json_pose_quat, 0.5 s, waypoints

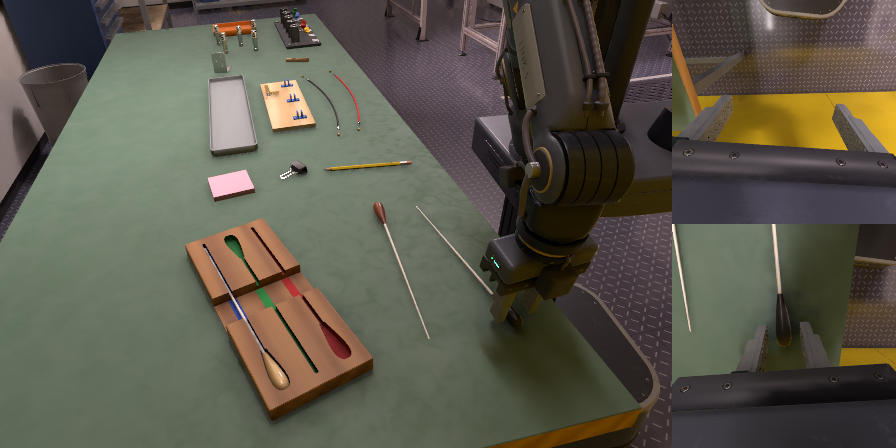R 427 -374 877, -18 -3 -98, -20 98 0, 34. L 372 -69 1055, 0 0 -100, 0 100 0, 110. Camera 834 -624 1330, -81 6 -59, 11 99 -5
{"right": {"position": [0.427, -0.374, 0.877], "rotation": [0.090, 0.100, -0.991, 0.007], "gripper": 0.034}, "left": {"position": [0.372, -0.069, 1.055], "rotation": [0.001, 0.000, -1.000, -0.001], "gripper": 0.110}}

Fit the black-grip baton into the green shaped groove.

{"right": {"position": [0.428, -0.374, 0.870], "gripper": 0.013}, "left": {"position": [0.371, -0.068, 1.055], "rotation": [0.000, 0.000, -1.000, 0.000]}}
